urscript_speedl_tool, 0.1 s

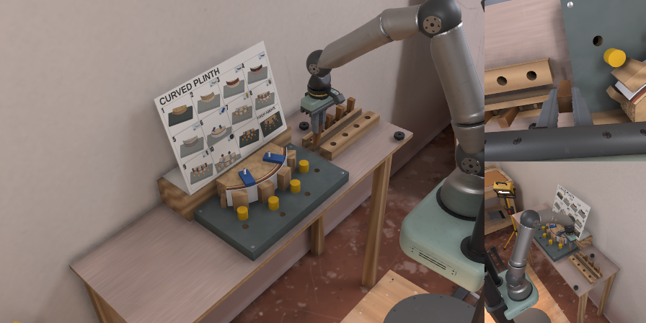R 167 972 1359, 0 100 0, -77 0 -64, 17. Base. Camera 1958, -5 63 78, 100 7 0

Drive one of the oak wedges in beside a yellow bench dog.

speedl(in_tool([0.207, 0.183, -0.039, -0.01, -0.03, 0.32]), a=5)
rq_move(252)
set_base([0.000, 0.000, 0.00])
